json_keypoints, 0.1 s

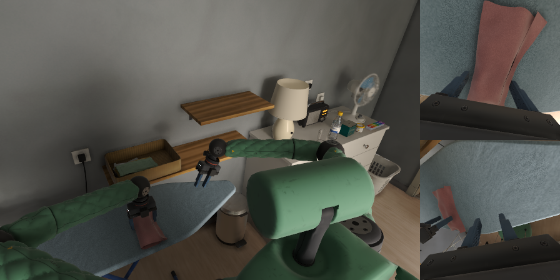R 753 -153 90, 0 43 -90, 0 -90 -43, 39. L 713 151 24, 0 0 -100, 0 -100 0, 89. Base. Camera -119 344 975, 72 -45 -53, -50 -86 4
{"right": {"points": [753.0, -204.3, 198.7, 752.5, -126.2, 102.8, 752.8, -179.7, 77.6]}, "left": {"points": [713.5, 151.4, 144.4, 713.4, 96.8, 24.4, 713.2, 206.0, 24.4]}, "base": [0.0, 0.0, 0.000]}

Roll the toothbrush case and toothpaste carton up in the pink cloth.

{"right": {"points": [752.9, -204.4, 198.7, 752.4, -126.3, 102.9, 752.7, -179.7, 77.6]}, "left": {"points": [713.4, 151.8, 136.0, 713.3, 97.1, 16.0, 713.2, 206.4, 16.0]}, "base": [0.0, -0.1, 0.000]}
